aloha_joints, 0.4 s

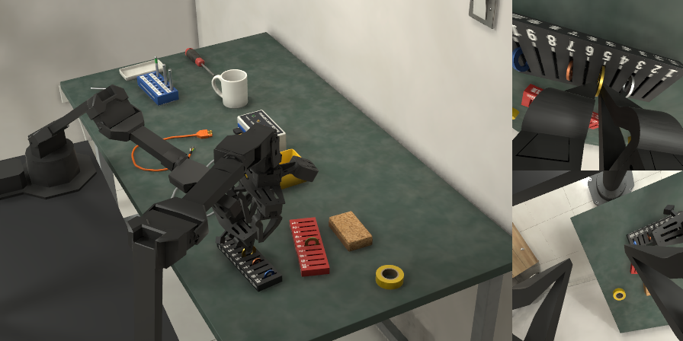R joints 39 11 78 3 96 40, 364 -212 265, -10 -1 -99, 2 100 -1, 66. L joints 59 52 54 -20 67 75, 419 -4 42, 34 5 -94, -15 99 -1, 2. Camera -90 -1452 1292, 29 78 -56, 93 -37 -4
[1.032, 0.915, 0.934, -0.353, 1.170, 1.301, 0.04, 0.674, 0.191, 1.366, 0.060, 1.668, 0.702, 1.00]

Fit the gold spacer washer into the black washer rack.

[1.034, 0.914, 0.916, -0.351, 1.200, 1.295, 0.00, 0.674, 0.191, 1.366, 0.060, 1.668, 0.702, 1.00]
